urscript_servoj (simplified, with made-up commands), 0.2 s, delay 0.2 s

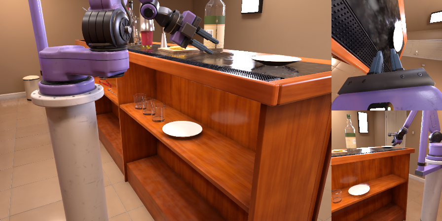R joints 54 -97 13 140 80 -50 58, 430 -5 1064, 82 -27 -50, 48 -17 86, 24. Camera -70 -632 1126, 45 83 -32, 88 -48 -2
servoj([0.9480, -1.6970, 0.2209, 2.4358, 1.3951, -0.8746, 1.0187])
rq_move(190)

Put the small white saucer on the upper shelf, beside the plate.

servoj([0.9334, -1.3863, 0.3594, 2.2836, 1.1164, -0.7880, 1.0683])
